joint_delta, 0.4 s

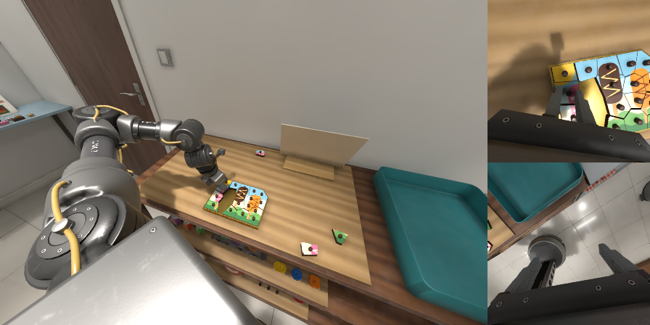R joints -17 138 27 111 -73 43 137, 421 -426 321, 0 0 -100, 0 -100 0, 110. L joints 101 79 -110 132 -68 -19 -45, 413 437 49, 34 -3 -94, -8 -100 0, 24. Torso joints 660. Base. Head 41 39. Camera 115 56 567, 59 50 -64, 65 -76 0

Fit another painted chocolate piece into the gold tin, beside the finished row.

R499501500499500500500500 L535446506426478542533500 B500500500
